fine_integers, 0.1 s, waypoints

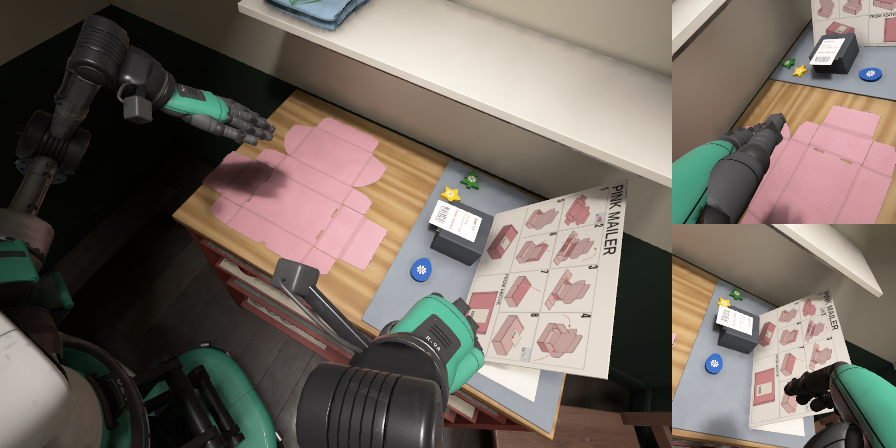R 472 -219 1235, 0 0 -100, 100 0 0, 96, tips 15 -12 123, 21 106 124, 4 106 125, -13 107 122, -28 104 102. L 457 223 1159, -9 -9 -99, -98 20 7, 29, tips 56 -104 74, 26 -141 100, 5 -154 102, -18 -145 98, -40 -123 84. Base. Camera 343 -215 1640, 35 36 -87, 78 -62 6
47227,-21876,123524,-22220,-22205,-48,9600,1493,-1204,12306,2112,10565,12424,394,10633,12532,-1255,10669,12163,-2815,10436,10223,45704,22339,115939,19061,-23360,269,2852,5580,-10380,7415,2609,-14099,10019,462,-15366,10165,-1762,-14459,9757,-3990,-12328,8445,0,0,0

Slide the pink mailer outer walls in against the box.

47201,-21850,123454,-22230,-22189,-12,9600,1492,-1200,12307,2112,10562,12425,393,10631,12533,-1256,10666,12164,-2815,10434,10224,46516,22796,113515,17701,-23779,652,2844,5574,-10366,7419,2636,-14385,9640,485,-15308,10217,-1793,-14430,9753,-3995,-12285,8452,74,-34,-1
